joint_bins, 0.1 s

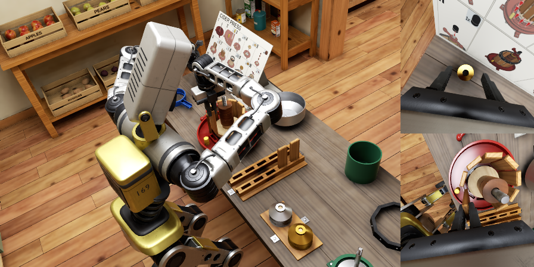R joints 102 -2 -85 92 -78 94 20, 332 96 200, -1 0 -100, 97 -25 -1, 10. L joints 97 57 -119 62 -80 52 15, 573 484 51, 34 6 -94, 18 -98 0, 68. Torso joints 349. Base. Camera -253 -817 1139, 36 63 -69, 78 -61 -16

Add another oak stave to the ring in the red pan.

125 127 125 129 125 125 127 0 128 128 128 128 128 128 128 158 128 128 128 128
